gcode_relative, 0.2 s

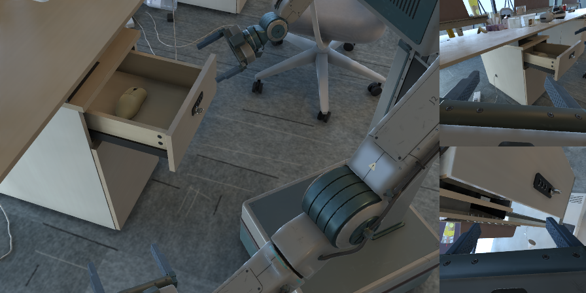R 263 -434 700, 94 -7 -33, -5 95 -32, 110. L 689 109 794, 4 -99 -11, -98 -1 -22, 110. Camera 713 555 1611, -28 -58 -77, -90 44 0

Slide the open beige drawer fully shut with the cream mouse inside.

T1 G91 G1 X-0.1 Y0.1 Z-1.6
T2 G91 G1 X0.1 Y0.0 Z-1.5
